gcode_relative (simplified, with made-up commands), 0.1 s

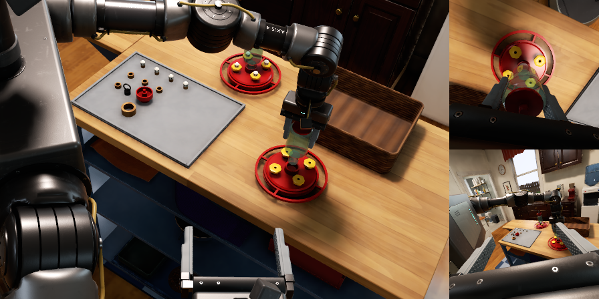R 301 -305 1377, 30 95 -7, 95 -30 -1, 110. L 663 119 1032, 0 0 -100, -71 70 0, 56. Camera 117 -651 1985, 28 61 -74, 94 -33 7

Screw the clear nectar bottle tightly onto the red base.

T2 G91 G1 X0.2 Y-0.3 Z-2.8 A0.0 B0.0 C-0.5 S46.7
